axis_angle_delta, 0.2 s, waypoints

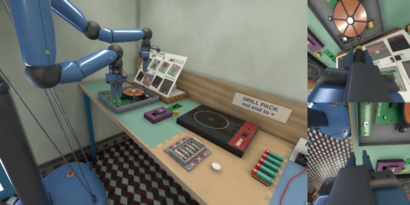R 350 -138 971, 0 0 -100, 99 15 0, 24. L 643 -2 1058, 1 1 -100, 59 81 1, 30. Base. Camera -3 -820 1295, 61 66 -43, 76 -65 7

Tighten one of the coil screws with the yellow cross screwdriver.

right position: 0.0 -0.1 0.0
left position: 0.0 0.0 0.1; rotation: -0.42 -0.03 -0.91 0.5; gripper: 0.0
base: 0.0 0.0 0.0
